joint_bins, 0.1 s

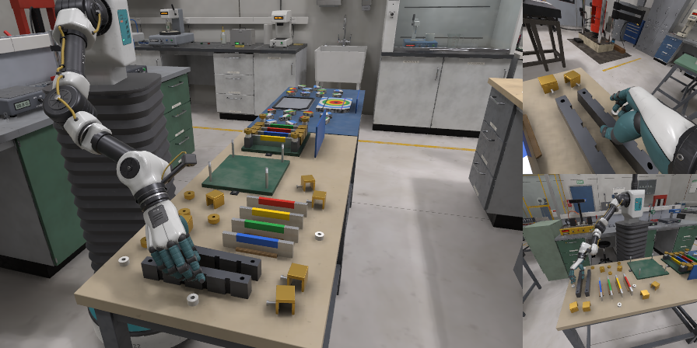R joints 6 50 55 20 -32 77, 409 -733 904, 42 2 -91, 24 -97 9, 51, tips 15 29 125, 21 106 124, 4 85 126, -12 76 121, -27 66 109. Torso joints 459. Base. Camera 562 -1324 1381, -3 90 -43, 100 2 -1

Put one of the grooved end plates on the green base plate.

133 125 120 126 132 124 137 128 128 128 128 128 128 128 128 128 128 128 128 128 128 128 128 128 128 128
